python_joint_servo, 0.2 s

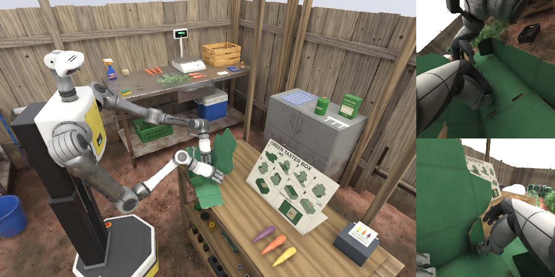R joints 17 -1 -26 92 -40 -70 92, 686 -121 919, 54 17 -82, 61 -76 24, 58, tips 12 13 134, 25 88 135, 6 88 135, -12 88 131. L joints 45 26 -40 84 79 -71 -48, 643 34 892, 0 -11 -99, 3 99 -11, 11, tips 16 -37 133, 24 -65 135, 7 -65 135, -12 -66 131. Torso joints 811. Base. Camera 444 -1024 1822, 17 80 -57, 98 -21 0
right.servo_j([0.300, -0.022, -0.446, 1.607, -0.706, -1.226, 1.603])
right.gripper.move(0.058)
right.move_thumb(0.012, 0.013, 0.134)
right.move_index(0.025, 0.088, 0.135)
right.move_middle(0.006, 0.088, 0.135)
right.move_ring(-0.012, 0.088, 0.131)
left.servo_j([0.777, 0.449, -0.694, 1.467, 1.384, -1.233, -0.838])
left.gripper.move(0.011)
left.move_thumb(0.016, -0.037, 0.133)
left.move_index(0.024, -0.065, 0.135)
left.move_middle(0.007, -0.065, 0.135)
left.move_ring(-0.012, -0.066, 0.131)
torso.move(0.811)
base.move(0.000, 0.000, 0.000)

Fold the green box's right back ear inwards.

right.servo_j([0.328, -0.004, -0.474, 1.585, -0.698, -1.269, 1.644])
right.move_thumb(0.013, 0.013, 0.134)
right.move_index(0.025, 0.087, 0.135)
right.move_middle(0.006, 0.089, 0.135)
right.move_ring(-0.012, 0.089, 0.131)
left.servo_j([0.766, 0.441, -0.695, 1.446, 1.390, -1.223, -0.863])
left.gripper.move(0.021)
left.move_thumb(0.014, -0.027, 0.136)
torso.move(0.810)
